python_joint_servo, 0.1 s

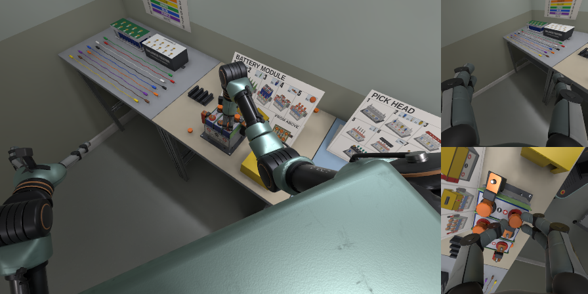R joints 28 2 79 3 -107 -145, 561 -254 164, 0 0 -100, -82 58 0, 21, tips 0 -19 145, 12 19 147, -12 19 146. L joints -13 17 136 0 -55 92, 530 283 348, 93 4 -37, -5 -97 -25, 126, tips 0 75 145, 12 -74 147, -12 -74 147. Torso joints 935. Base. Camera 116 -26 801, 47 -20 -86, -39 -92 0
right.servo_j([0.494, 0.043, 1.372, 0.044, -1.866, -2.534])
right.gripper.move(0.021)
right.move_thumb(0.000, -0.019, 0.145)
right.move_index(0.012, 0.019, 0.147)
right.move_middle(-0.012, 0.019, 0.146)
left.servo_j([-0.225, 0.301, 2.368, 0.003, -0.954, 1.609])
left.gripper.move(0.126)
left.move_thumb(0.000, 0.075, 0.145)
left.move_index(0.012, -0.074, 0.147)
left.move_middle(-0.012, -0.074, 0.147)
torso.move(0.935)
base.move(0.000, 0.000, 0.000)

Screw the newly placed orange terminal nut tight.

right.servo_j([0.496, 0.040, 1.366, 0.039, -1.865, -2.896])
right.gripper.move(0.014)
right.move_thumb(0.000, -0.016, 0.145)
right.move_index(0.012, 0.014, 0.147)
right.move_middle(-0.012, 0.015, 0.146)
